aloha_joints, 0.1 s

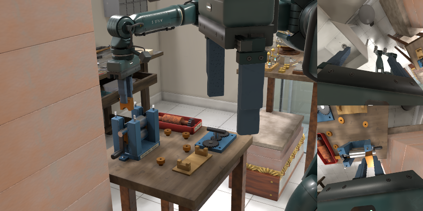R joints 93 42 -95 73 -87 87 64, 561 -281 203, 0 0 -100, 54 84 1, 20. L joints -27 132 33 84 126 -92 17, 455 382 414, 0 0 -100, 0 -100 0, 110. Torso joints 419. Base. Camera 577 769 561, -10 -93 -35, -99 12 -4
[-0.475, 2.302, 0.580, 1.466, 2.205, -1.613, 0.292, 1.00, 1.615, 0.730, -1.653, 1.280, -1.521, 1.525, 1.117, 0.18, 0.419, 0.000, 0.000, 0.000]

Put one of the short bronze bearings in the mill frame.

[-0.475, 2.301, 0.580, 1.467, 2.205, -1.613, 0.292, 1.00, 1.575, 0.725, -1.660, 1.216, -1.535, 1.487, 1.172, 0.00, 0.419, 0.000, 0.000, 0.000]
